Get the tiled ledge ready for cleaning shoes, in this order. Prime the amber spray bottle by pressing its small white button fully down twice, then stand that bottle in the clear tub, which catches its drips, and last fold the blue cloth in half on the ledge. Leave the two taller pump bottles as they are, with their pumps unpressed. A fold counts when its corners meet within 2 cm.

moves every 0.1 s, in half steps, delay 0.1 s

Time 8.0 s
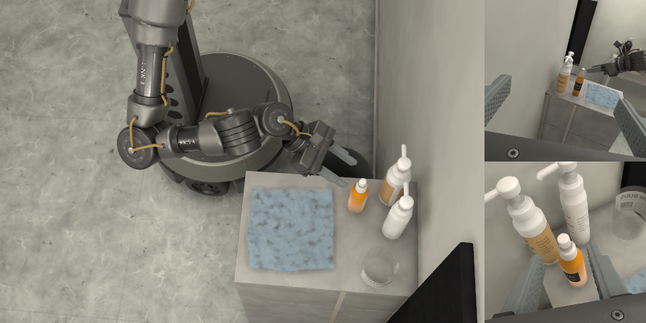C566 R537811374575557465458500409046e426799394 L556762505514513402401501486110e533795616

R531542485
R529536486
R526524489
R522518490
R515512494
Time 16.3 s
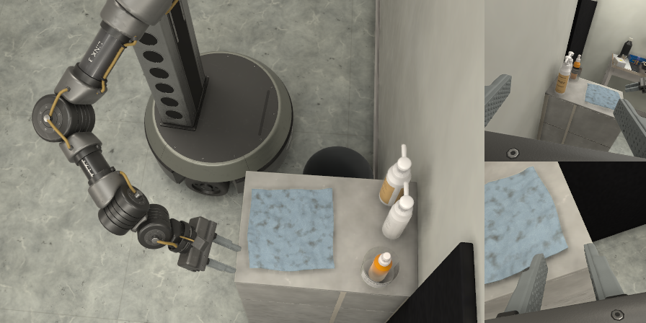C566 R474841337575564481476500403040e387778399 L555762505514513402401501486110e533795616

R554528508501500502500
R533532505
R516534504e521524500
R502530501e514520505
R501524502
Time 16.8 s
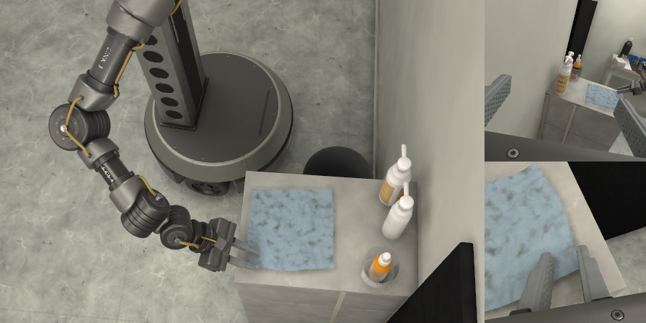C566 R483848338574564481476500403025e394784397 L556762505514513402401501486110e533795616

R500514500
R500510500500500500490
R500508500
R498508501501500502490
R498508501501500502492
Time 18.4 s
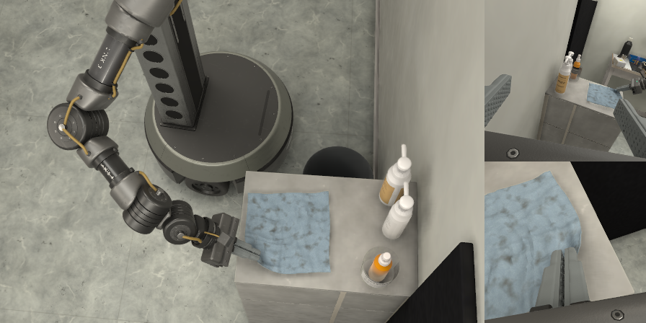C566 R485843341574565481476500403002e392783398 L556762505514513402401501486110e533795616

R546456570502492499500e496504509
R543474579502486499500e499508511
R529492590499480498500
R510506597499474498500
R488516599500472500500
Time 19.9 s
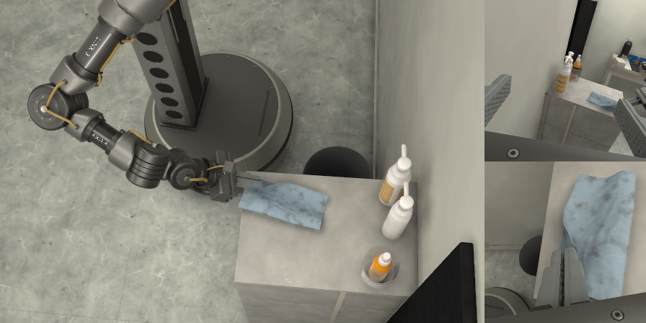C566 R486840384576564508511500401002e381781409 L556762505514513402401501486110e532795616

R495504505500498500500
R491508513500494500500
R486518516500492500500
R484524517500490500500
R487526512500492500500
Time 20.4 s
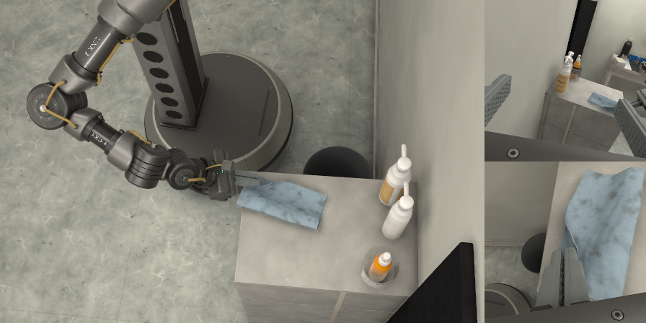C566 R484842386576564511514500401002e381781410 L556762505514513402401501486110e532795616

R491524505
R496514501
hold
hold
R502506499500502500500
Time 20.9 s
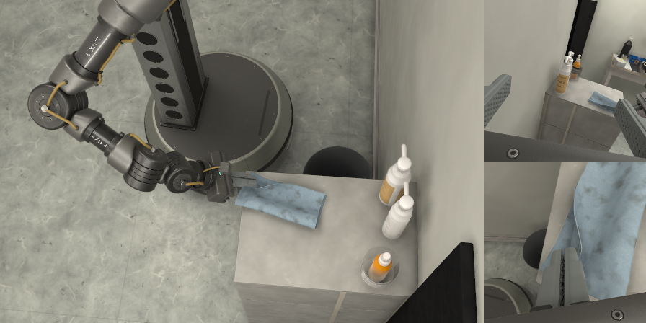C566 R483846387576564513517500401002e381782411 L556762505514513402401501486110e533795616

R505510496500506500524e506518513
R505510496
hold
hold
hold
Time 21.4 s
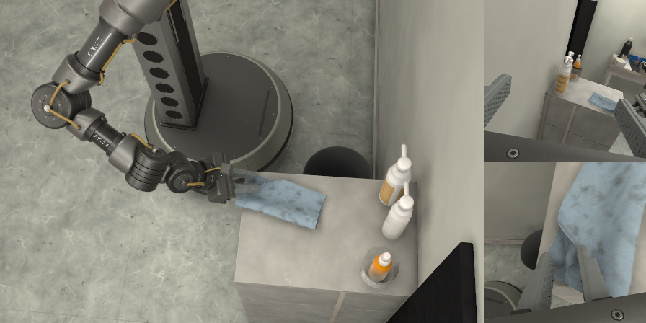C566 R484848387576564511515500401026e382784412 L556762505514513402401501486110e533795616

hold
R501500502
R503500512
R506498523
R512498534
R513492540
R510472530500502500500
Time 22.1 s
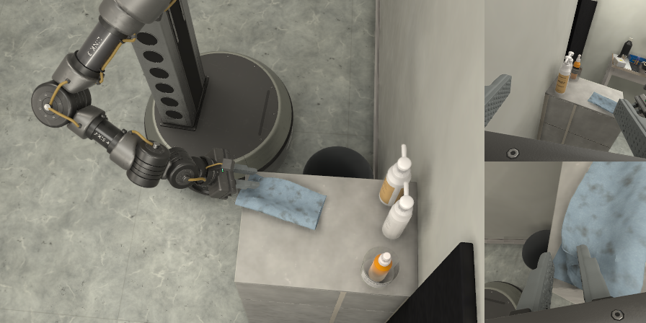C566 R485848390576564511515500401026e381785414 L556762505514513402401501486110e533795616

R504448515499504498540
R495424495500512494540
R490414486502518491540
R489426482501520489536e471482531
R492448486502516491500e484502533
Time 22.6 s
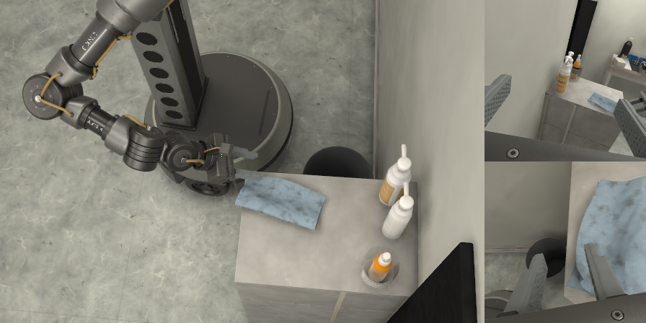C566 R485835393578562506508500400048e376781417 L556762505514513402401501486110e533795616

R495474491500510494500e495510528
R499490496e500508515
hold
hold
hold
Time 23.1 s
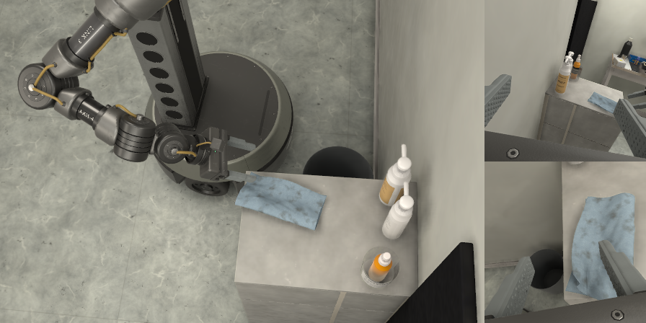C566 R484828391581559500500500400070e374782422 L556762505514513402401501486110e533795616

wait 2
R498510494501500502460
R497524488500502506460
R494550479501504510460
R492570471500506515500
R492576471500504515460
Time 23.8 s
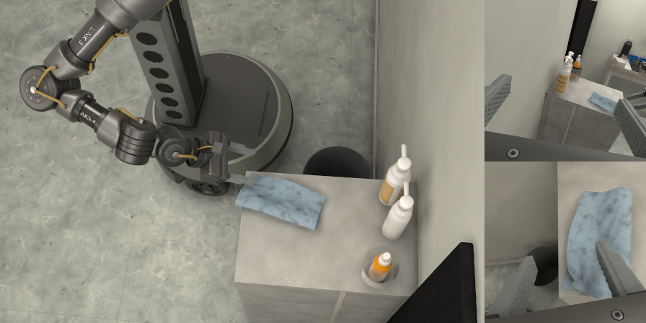C566 R483832389579561499499500400056e376783421 L556762505514513402401501486110e533795616

R494568479499502511460
R495554491500502506472
R499542502
R500524516
R503510526
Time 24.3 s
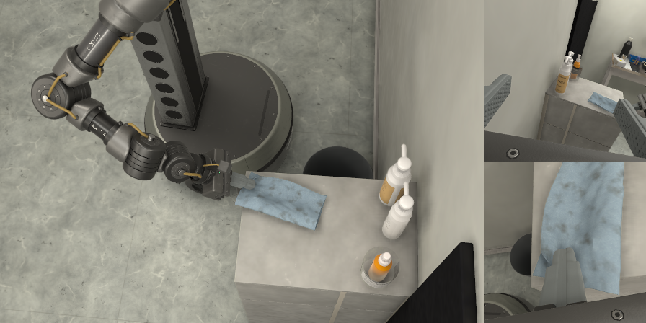C566 R482847385574567498497500400000e380787420 L556762505514513402401501486110e533795616

R503502532
R503500534
R503502526
R502504516
R502506508
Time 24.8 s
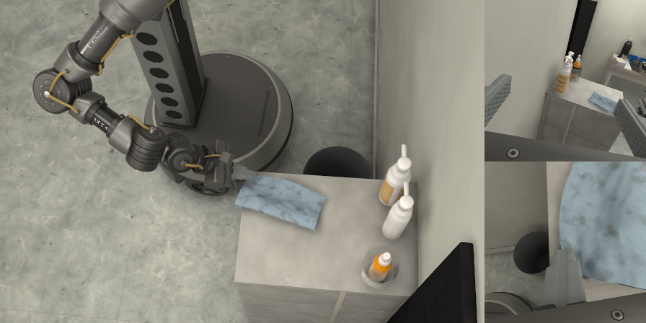C566 R483849392574567497497500400000e379789425 L556762505514513402401501486110e533795616

R501506504
R501494502
R500476500
R499456496e490482488
R501444489501500498500
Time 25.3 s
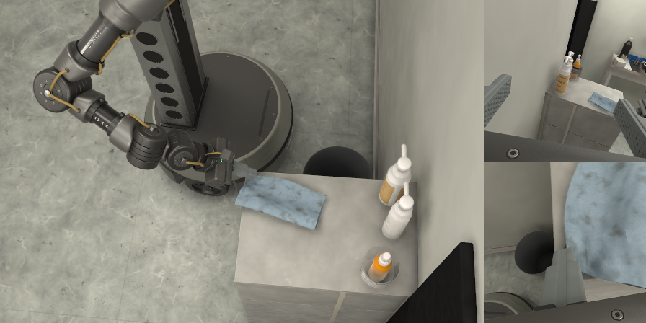C566 R483848393574567497497500400000e379789426 L556762505514513402401501486110e533795616

R507434471500502494500
R511436456499504490500
R511448456499506490500
R507466467500504492500
R504484484
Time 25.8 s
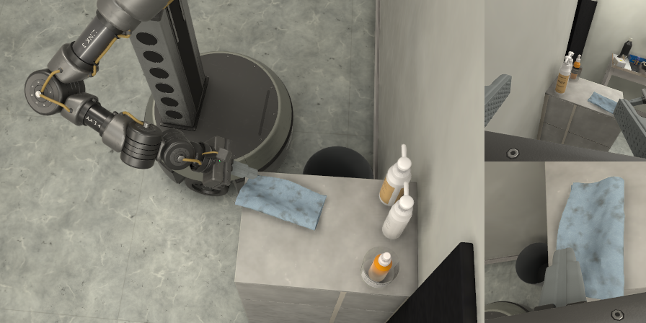C566 R485834386577563496494500400000e377784420 L556762505514513402401501486110e532795616

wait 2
R500500500
hold
R499504502
R495514505501500502500
R489532511500500506500
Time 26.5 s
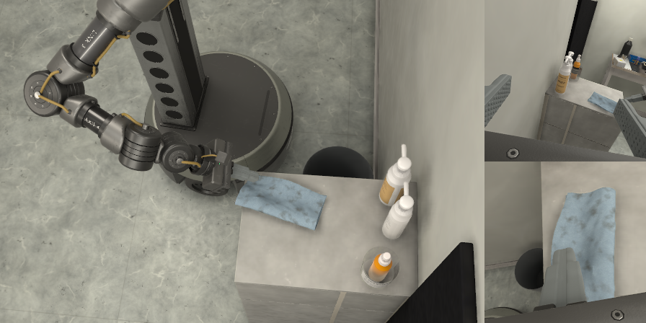C566 R485832384578562495494500400000e377783419 L556762505514513402401501486110e532795616

R484550517501500510500
R483560519501500510500
R486560518
R492550517501500504500
R498536517
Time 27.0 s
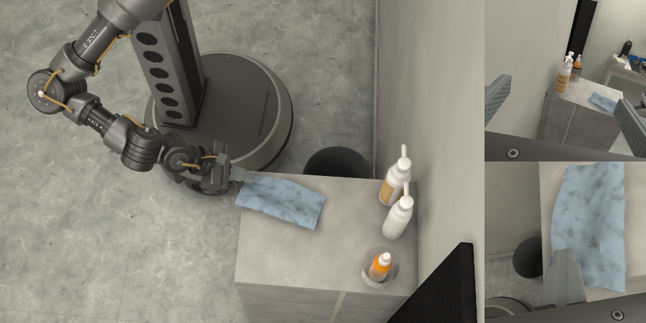C566 R482843387575566495494500400000e378786423 L556762505514513402401501486110e532795616

R501522520
R503514526
R503510526
R502510516
R502510506
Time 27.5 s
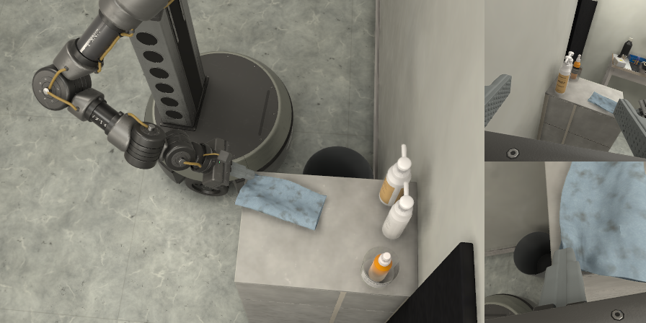C566 R482849393574567496494501400000e379789427 L556762505514513402401501486110e532795616

R500508500
R500498500
R500486500
R507468494e499494488
R518452483e502490470
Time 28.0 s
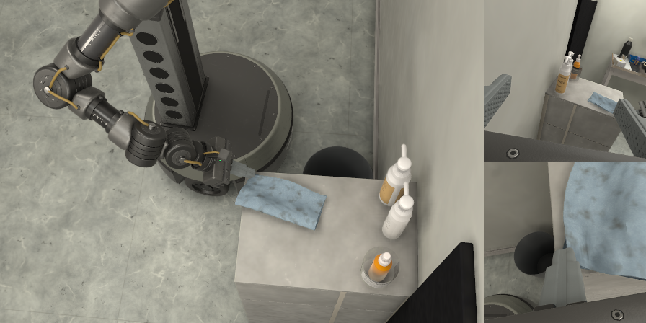C566 R482849393574567496494500400000e379790428 L556762505514513402401501486110e532795616

R536454465
R559472444
R575490427
R580500422
R567510434
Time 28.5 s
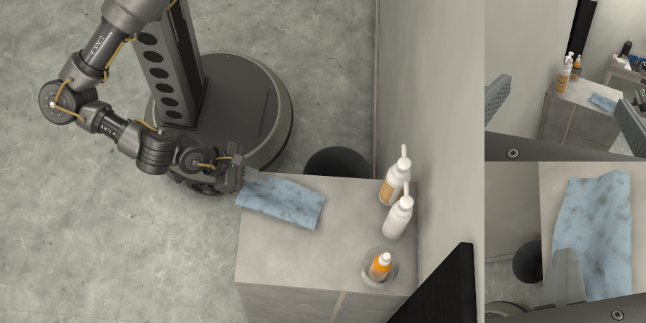C566 R492842384574567496494500400000e385790415 L555762505514513402401501486110e532795616

R547524454
R527538478
R514542490
R517534493
R531520491
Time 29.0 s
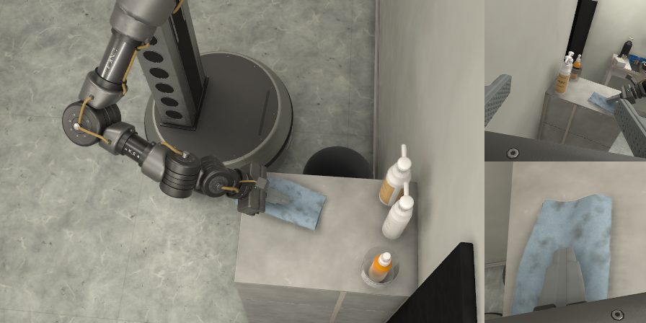C566 R503848374574567496494501400000e397794406 L556762505514513402401501486110e533795616

R539498491
R535480492e527508484
R520458499498502501540e508496485
R500438508499502498540e487484489
R476422525499502496540e459472501
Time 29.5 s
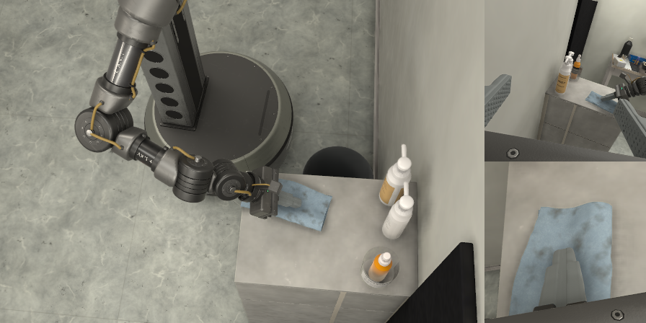C566 R510847372574567495493500400000e403796403 L556762505514513402401501486110e533795616

R455418546500502494540e436468524
R443420557500504492540e426468541
R442424560500504492540e425468550
R452438551
R466456536499502496500
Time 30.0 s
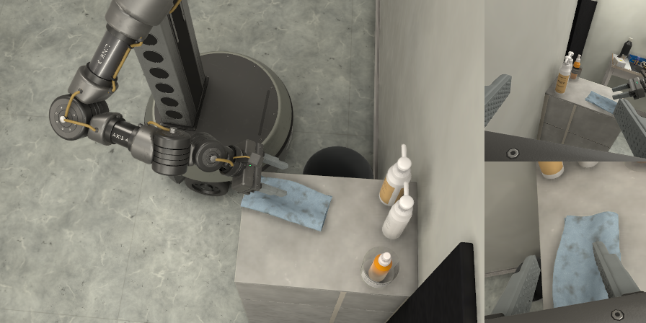C566 R500828382577563493491500400065e389789408 L555762505514513402401501486110e533795616

R481476520
hold
hold
hold
R496512499500500500460
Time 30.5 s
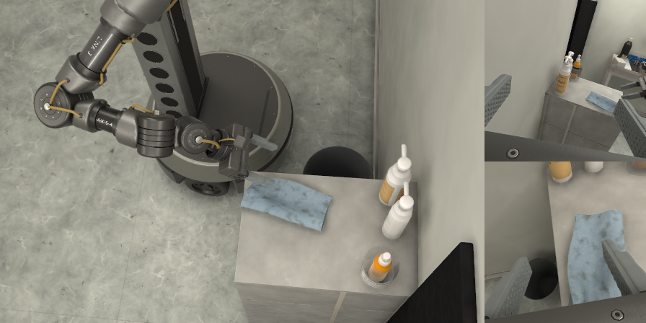C566 R496822387578562492490500401076e383785412 L556762505514513402401501486110e532795616

R491526498500502500460
R487544497501504502460
R484556494501506502460
R481562493501506502460
R481566493501506502460
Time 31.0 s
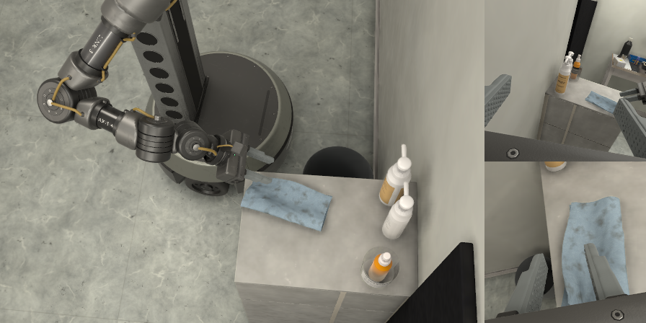C566 R493831386577563490487500401034e383789417 L556762505514513402401501486110e533795616

R482562497501506502500
R485558498501506504500
R490550501
R495544505
R498532515
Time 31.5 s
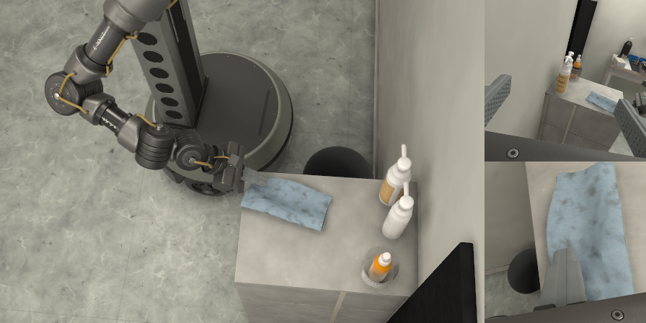C566 R490845385575564487483500401000e384794426 L556762505514513402401501486110e533795616

R500522523
R502512531
R503508532
R501508525
R500512515
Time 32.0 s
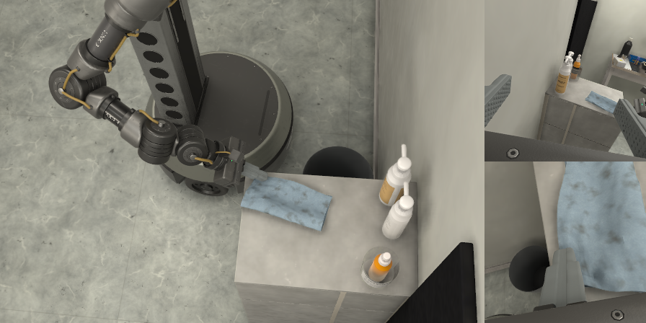C566 R490849391575565487483500401000e385797432 L556762505514513402401501486110e533795616

R499510504
hold
R498494501
R498480501500500500540e496496499
R491456498500500500540
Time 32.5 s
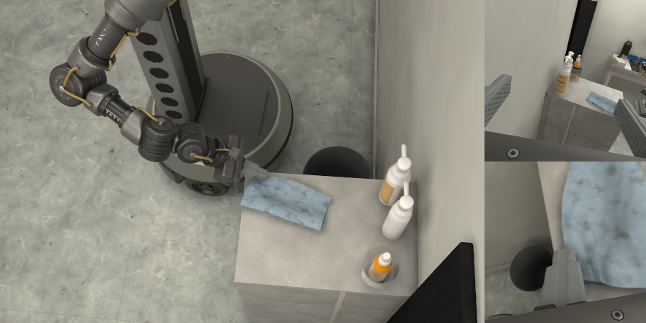C566 R490849393575564487483500401000e384798434 L556762505514513402401501486110e532795616

R482440501499498498540
R461432502499492498540
R447436504501490496540
R449450504501490496532
R466468503499492496500
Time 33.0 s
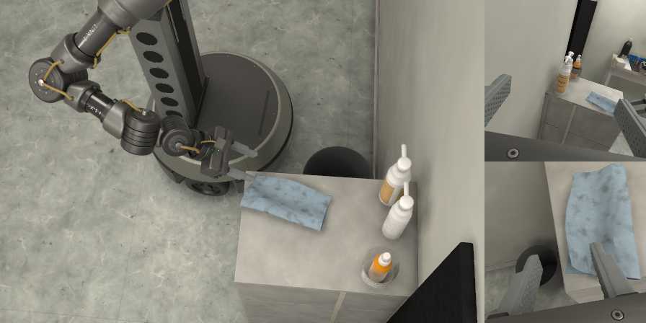C566 R482836393577563490487500401059e376788431 L556762505514513402401501486110e533795616

R484484502
R496494499499498498500
R500500500
hold
hold
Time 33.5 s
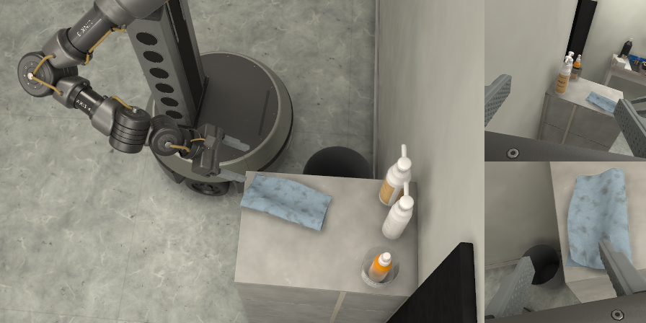C566 R479833393578562492490500400070e372783431 L556762505514513402401501486110e533795616

R496492499500502500540e499504511
R489480499499504498500e497504519
R478462496499508498500e495506535
R469448494499510496500e496506545
R464438491499510496500e497508549
R464438491499510496500e498508544
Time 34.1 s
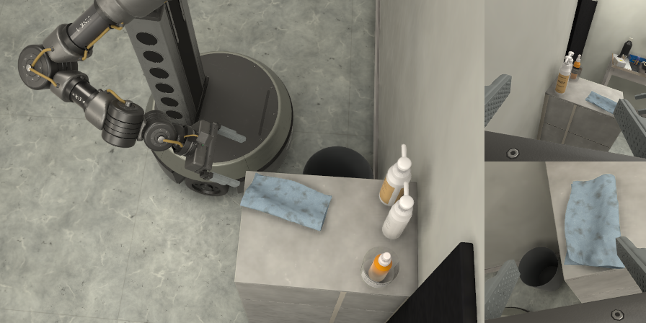C566 R475827392579561489486500401110e371784437 L556762505514513402401501486110e533795616

R471452493499510498500e500506531
R482468495e498506521
R491484498
hold
R500500500
